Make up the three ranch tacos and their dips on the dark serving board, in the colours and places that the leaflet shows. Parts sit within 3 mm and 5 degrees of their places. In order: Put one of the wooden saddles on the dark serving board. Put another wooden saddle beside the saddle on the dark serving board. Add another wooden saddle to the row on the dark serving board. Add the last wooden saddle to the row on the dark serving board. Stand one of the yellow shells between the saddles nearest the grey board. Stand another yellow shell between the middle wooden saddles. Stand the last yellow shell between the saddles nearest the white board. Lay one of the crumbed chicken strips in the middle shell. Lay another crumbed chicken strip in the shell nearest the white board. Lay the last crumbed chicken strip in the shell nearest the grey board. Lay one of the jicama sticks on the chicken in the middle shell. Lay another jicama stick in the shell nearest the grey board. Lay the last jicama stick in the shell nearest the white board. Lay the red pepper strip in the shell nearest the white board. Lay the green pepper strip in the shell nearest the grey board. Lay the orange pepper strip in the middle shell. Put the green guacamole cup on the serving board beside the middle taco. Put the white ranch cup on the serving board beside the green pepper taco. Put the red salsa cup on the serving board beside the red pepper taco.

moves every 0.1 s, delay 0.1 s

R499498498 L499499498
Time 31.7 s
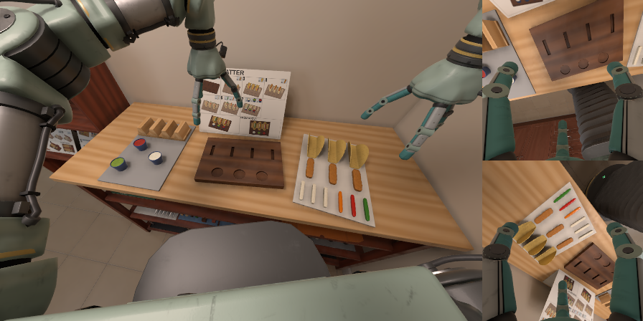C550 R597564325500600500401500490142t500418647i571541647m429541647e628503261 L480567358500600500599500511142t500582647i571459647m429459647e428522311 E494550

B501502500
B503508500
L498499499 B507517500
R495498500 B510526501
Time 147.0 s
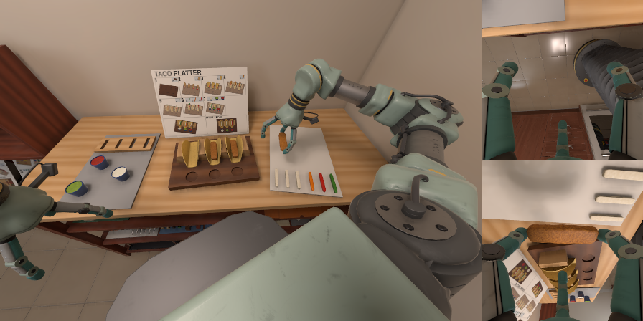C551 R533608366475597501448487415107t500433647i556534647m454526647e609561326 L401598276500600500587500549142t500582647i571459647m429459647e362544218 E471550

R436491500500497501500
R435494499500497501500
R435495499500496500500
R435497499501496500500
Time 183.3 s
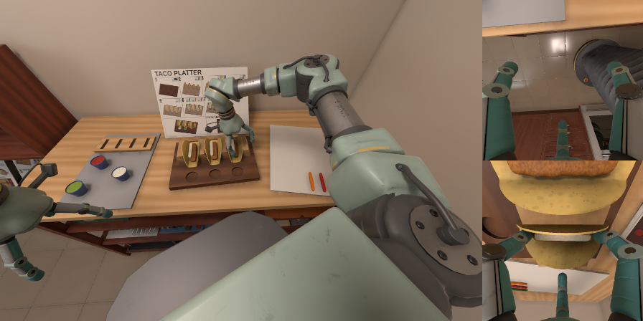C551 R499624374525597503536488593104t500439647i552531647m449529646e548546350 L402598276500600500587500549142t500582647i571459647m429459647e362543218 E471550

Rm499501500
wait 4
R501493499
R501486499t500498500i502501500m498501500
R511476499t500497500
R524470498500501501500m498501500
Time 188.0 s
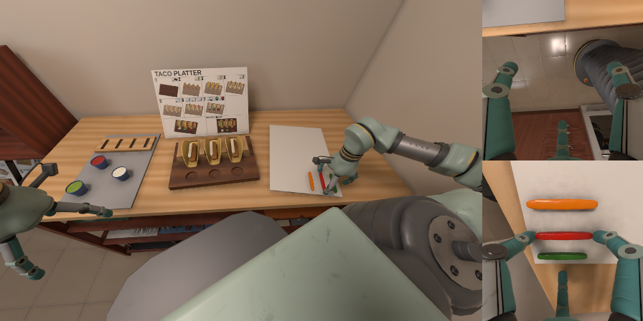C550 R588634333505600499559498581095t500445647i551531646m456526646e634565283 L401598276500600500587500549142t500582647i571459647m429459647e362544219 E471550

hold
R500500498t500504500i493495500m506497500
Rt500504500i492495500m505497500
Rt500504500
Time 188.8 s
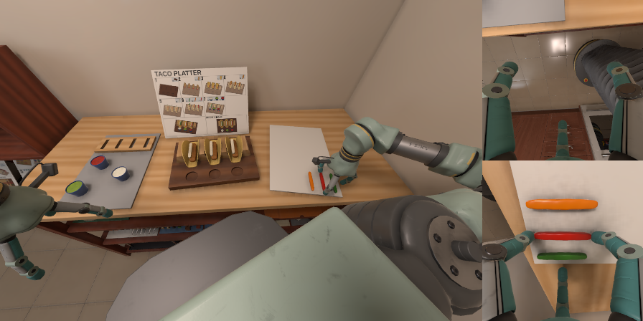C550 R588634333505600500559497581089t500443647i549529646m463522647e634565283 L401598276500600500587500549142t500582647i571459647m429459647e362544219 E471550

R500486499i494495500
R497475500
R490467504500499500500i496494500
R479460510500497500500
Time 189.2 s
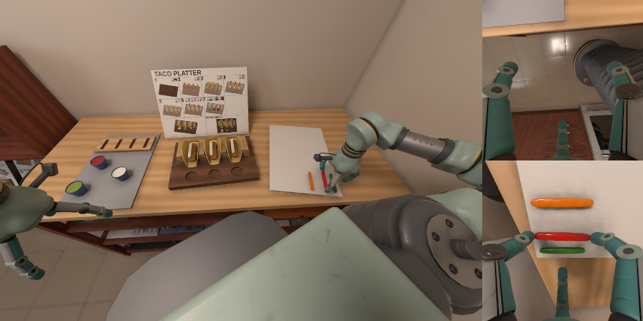C550 R588629333506600499559497581088t500443647i547529646m463521647e634564283 L401598276500600500587500549142t500582647i571459647m429459647e361544219 E471550

R466459515500496500500
R456465521500496500500
R449474524499496500500
R446482526499495500500
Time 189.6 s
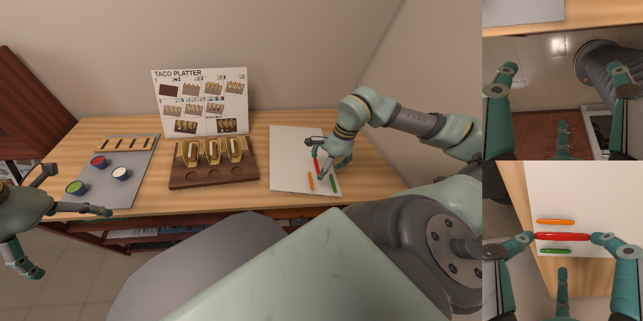C550 R578616338505600500556497583088t500443647i547529646m463521647e630558296 L401598277500600500587500549142t500582647i571459647m429459647e361544219 E471550

R444487526500495500500
R444491526500496500500
R443494525500496501500
R443496526500495501500
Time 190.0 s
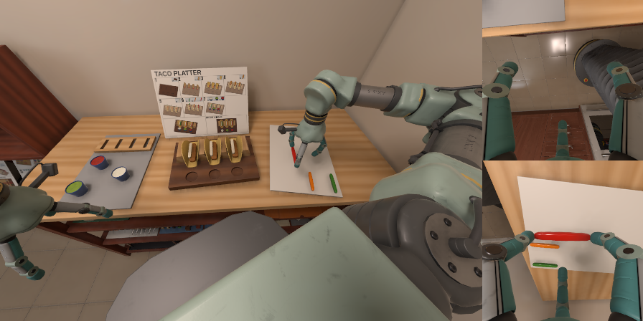C550 R555611349506600499550498586088t500443647i547529646m463521647e617550318 L401598276500600500587500549142t500582647i571459647m429459647e362544218 E471550

R443498526501495501500
R443498527501495501500
R443499526501496500500
R443499527500496500500
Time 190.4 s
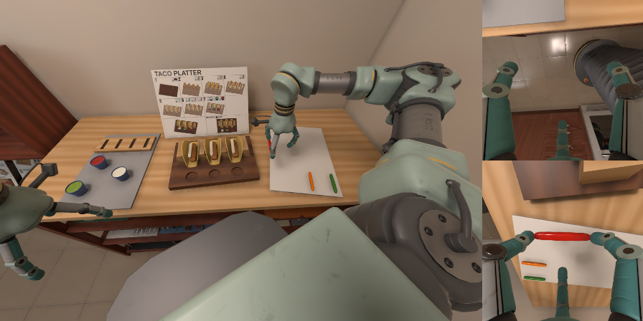C551 R534611359506600499545498589088t500443647i547529646m463521647e599546334 L401598276500600500587500549142t500582647i571459647m429459647e362544218 E471550

R444499526500496500500
R444499526500495501500
R448501524501495501500
R457505520
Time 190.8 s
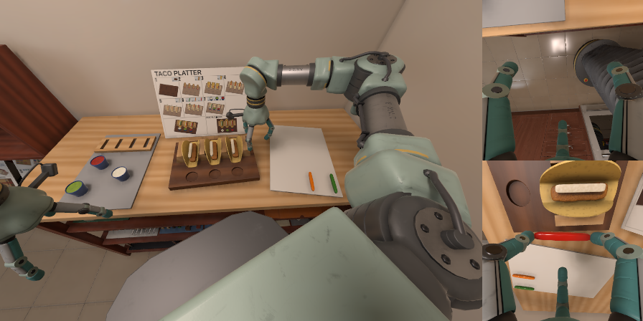C551 R513611369506600499540499592088t500443647i547529646m463521647e578544345 L402598276500600500587500549142t500582647i571459647m429459647e362543218 E471550

R469510514501498501500
R484516507
R495518502
R501517500
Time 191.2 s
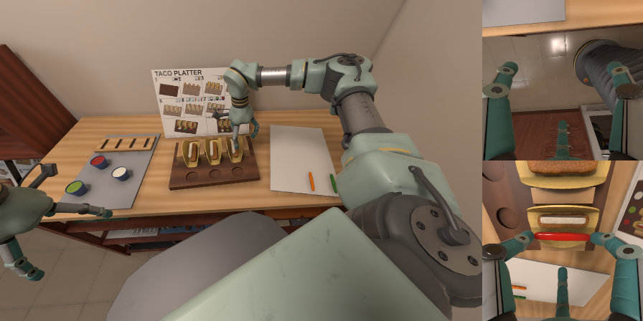C551 R503615374506600500538498593088t500443647i547529646m463521647e565546349 L402598276500600500587500549142t500582647i571459647m429459647e362543218 E471550

R501512500
R501506499
hold
hold
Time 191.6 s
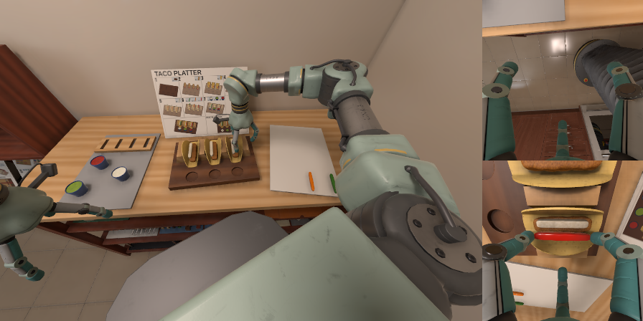C551 R502620374505600500538498593088t500443647i547529646m463521647e564549349 L402598276500600500587500549142t500582647i571459647m429459647e362543218 E471550

R501499499
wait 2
R501500499i497494500m499500500
R501503499500498500500t500504500
R501507500501497500500t500503500m499501500
R501509500i497495500
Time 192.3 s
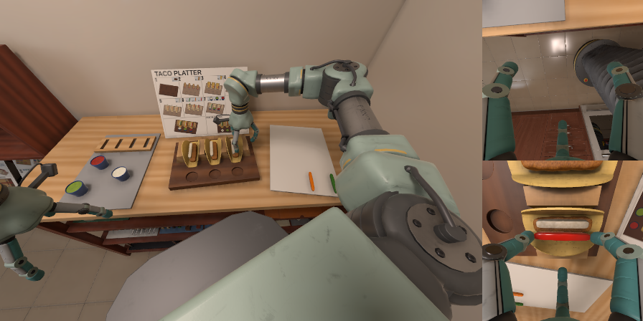C551 R502621374505600500537498593088t500443647i547529646m463521647e564549349 L402598276500600500587500549142t500582647i571459647m429459647e362543218 E471550

R501510499m499501500
R501508499
R500505499t500502500i498497500
Rt500501500i500499500m501500500
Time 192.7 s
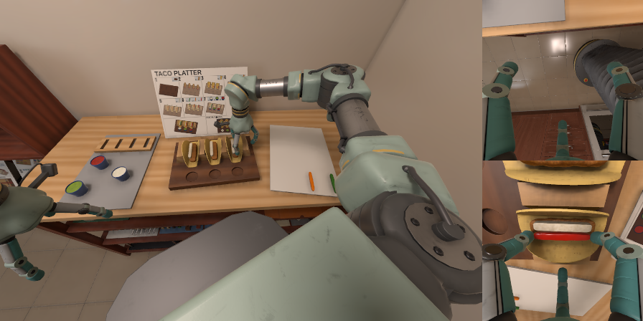C551 R503624375505600501535497594089t500443646i548529646m462522646e564551349 L402598276500600500587500549142t500582647i571459647m429459647e362544218 E471550

Rt500499500i501501500m499500500
R501499499t500497500i502501500m498501500
Rt500496500i503501500m496502500
Rt500494500i505502500m492505500
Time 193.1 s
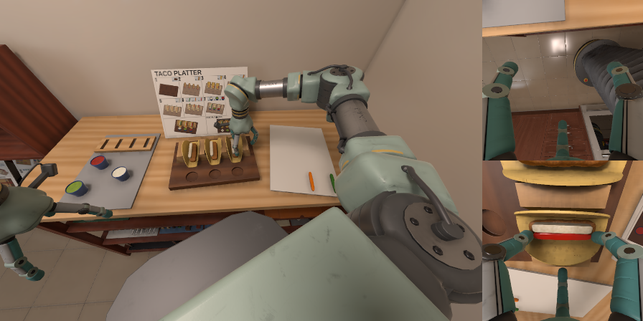C551 R502625375505600501535497594092t500441646i549530646m461522646e564552349 L402598276500600500587500549142t500582647i571459647m429459647e362543218 E471550

Rt500496500m486508500
Rt500501500i502501500
Rt500502500
hold
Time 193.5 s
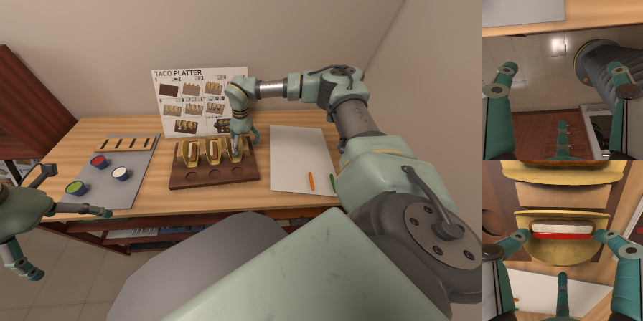C551 R503625375505600501535497594107t500436646i553531646m449529647e564552349 L402598276500600500587500549142t500582647i571459647m429459647e362543218 E471550

hold
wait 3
R501496499
R501489499
R506480499t500499500i501500500m499501500
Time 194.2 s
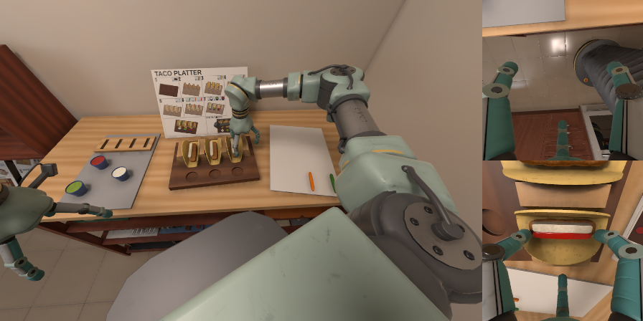C551 R503625375505600501535497594108t500438646i553531646m447531647e564552349 L402598276500600500587500549142t500582647i571459647m429459647e362543218 E471550

R519471498500501500500
R535470497500502500500
R551477495500503500500
R561488493500504500500
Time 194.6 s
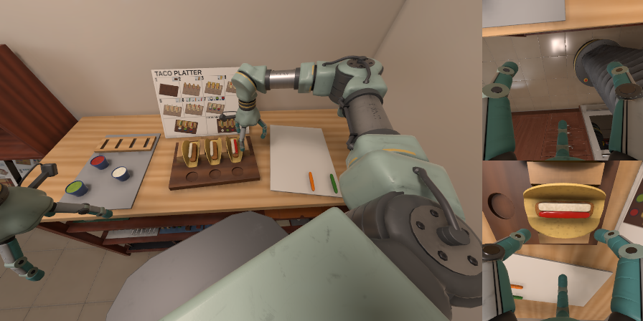C551 R511616374505600501537497593109t500437647i554531646m446531647e571547347 L402598276500600500587500549142t500582647i571459647m429459647e362543218 E471550

R565496491500505500500
R565499488499505500500
R564499484499505499500
R563498480500505499500
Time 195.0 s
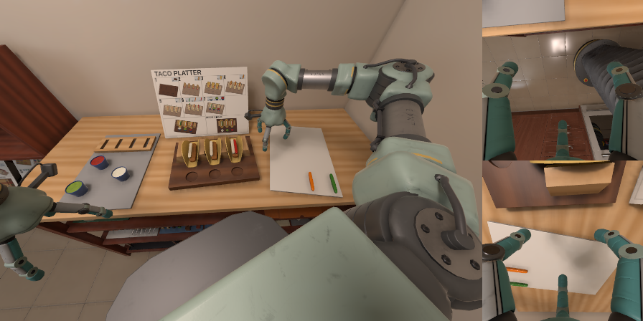C551 R534614371505600501542498591109t500437647i554531646m446531647e591546339 L401598276500600500587500549142t500582647i571459647m429459647e362544218 E471550

R561498475500504499500
R560498472500504500500
R558499468500505500500
R557499466500505500500
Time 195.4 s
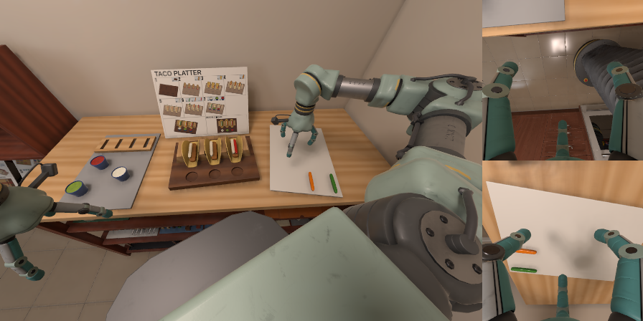C551 R557614363505600501547497588109t500437647i554531646m446532647e610548325 L401598276500600500587500549142t500582647i571459647m429459647e362544218 E471550

R555500464499505499500
R553500462499505499500
R552502461500505499500
R551506460500505500500
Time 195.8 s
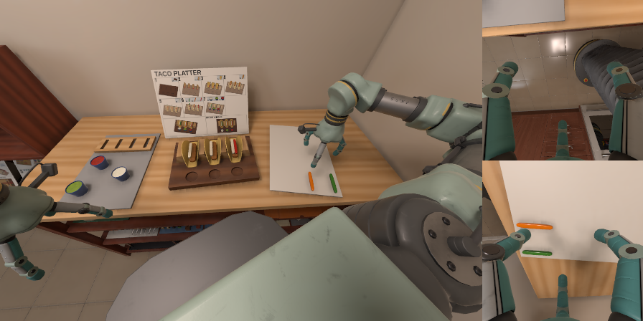C550 R577614350505600500553497585109t500437647i554531646m446532647e625554306 L401598276500600500587500549142t500582647i571459647m429459647e361544218 E471550

R550510459500504500500
R546516462499504499500
R536522470500503499500
R524525479500502499500
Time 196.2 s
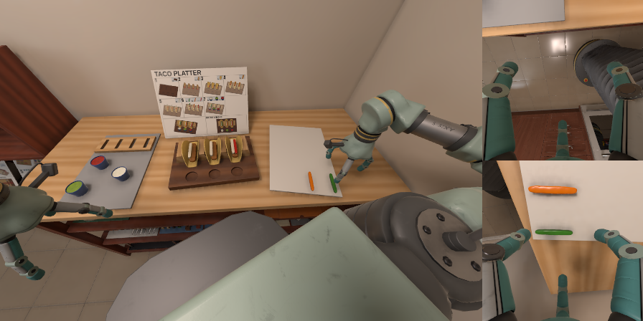C550 R595619336505600500557497582109t500437647i554531646m446532647e635559283 L401598276500600500587500549142t500582647i571459647m429459647e361544219 E471550

R512521489
R504514495500501500500
R500507499
hold
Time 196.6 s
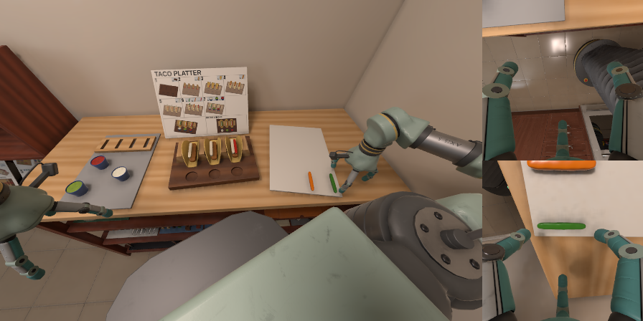C550 R599627332505600500558497581109t500437647i554531646m446532647e637561275 L401598277500600500587500549142t500582647i571459647m429459647e361544219 E471550

hold
R500499498
hold
hold
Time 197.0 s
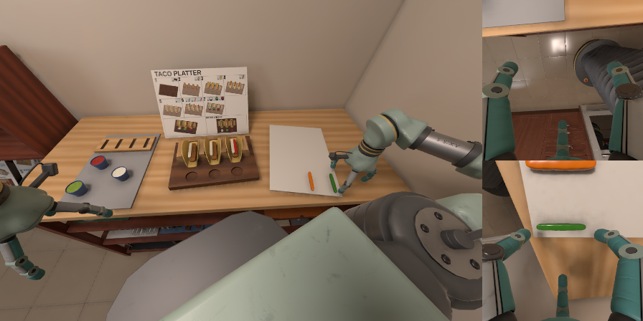C550 R599627332505600500559497581109t500437647i554531646m446532647e637561275 L401598276500600500587500549142t500582647i571459647m429459647e361544219 E471550

hold
R500500499t500499500i501500500m499500500
R499506498
R498511497
R498514497
R499513498
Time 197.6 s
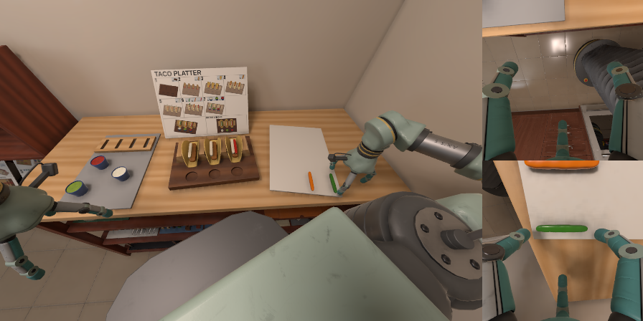C550 R599630332505600500559497581111t500436647i555531646m446531647e637561275 L401598277500600500587500549142t500582647i571459647m429459647e361544219 E471550

R500510499
R500506499t500508500i494496500m506497500
Rt500513500i489494500m510494500
Ri489494500m510494500
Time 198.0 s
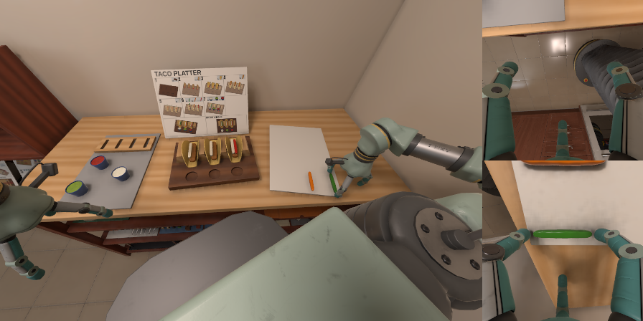C550 R599634331505600500559497581108t500438647i554531646m446531647e636562276 L401598276500600500587500549142t500582647i571459647m429459647e361544219 E471550

R500500498t500498500i498499500m501500500
Rt500499500i496497500m501500500
hold
Rt500503500i494495501m504497500
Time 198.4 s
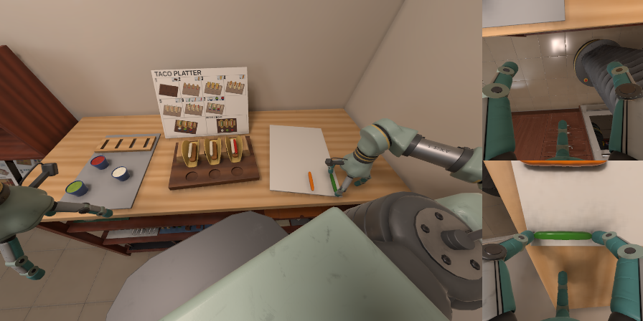C550 R599634332505600500559497581098t500442647i550530646m453527647e636562276 L401598277500600500587500549142t500582647i571459647m429459647e362544219 E471550

Rt500504500i493495501m504497500
hold
hold
hold
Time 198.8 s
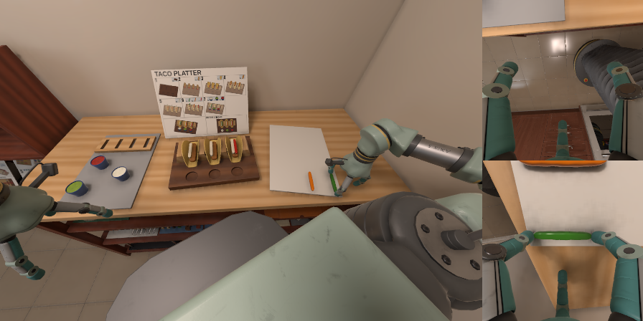C550 R599634332505600500559497581093t500443646i549530646m457524647e637562276 L401598277500600500587500549142t500582647i571459647m429459647e362544219 E471550

R501496498
R500490498
R498480500t500504500i495495500m501500500
R493470501499500499500
R481463504499499499500
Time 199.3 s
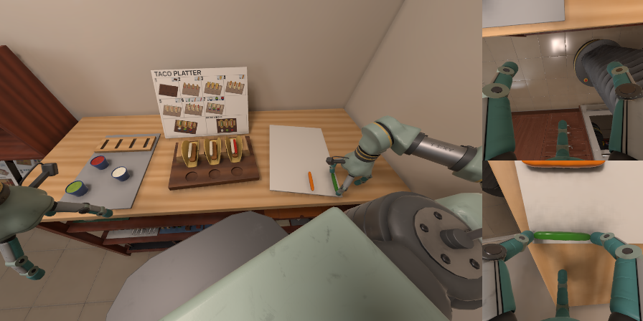C550 R599631331505600500559497581092t500443646i547529647m458524647e636561275 L401598276500600500587500549142t500582647i571459647m429459647e361544219 E471550

R466459508499498498500i497495500
R453464512500497498500
R445471514500497497500
R442478515500497497500
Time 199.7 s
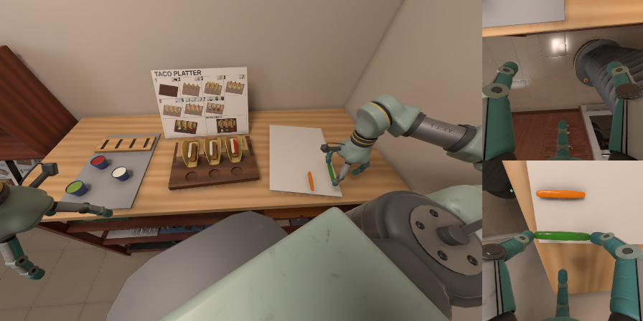C550 R588618335507600499557497582092t500443646i547529647m458525647e634557286 L401598277500600500587500549142t500582647i571459647m429459647e361544219 E471550

R440483515499497498500
R439487514499497498500
R438490515500497498500
R438493515500497498500i497494500
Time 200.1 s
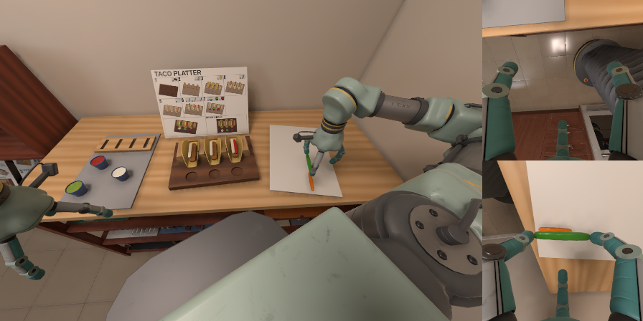C550 R569612339510599499554495584092t500443646i547529647m458524647e623553309 L401598276500600500587500549142t500582647i571459647m429459647e362544219 E471550

R437495515500497498500
R437497515500497498500
R437498515500497498500
R438498515500497498500
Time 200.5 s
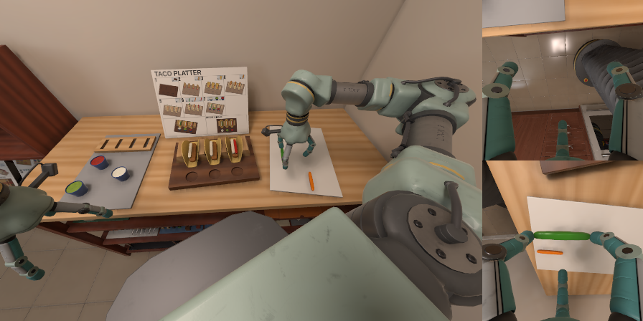C550 R544610346514599499550494586092t500443646i547529647m458524647e604550331 L401598276500600500587500549142t500582647i571459647m429459647e362544218 E471550

R438498515500497498500
R438499515501497498500
R438499515501497499500
R438499515501497499500
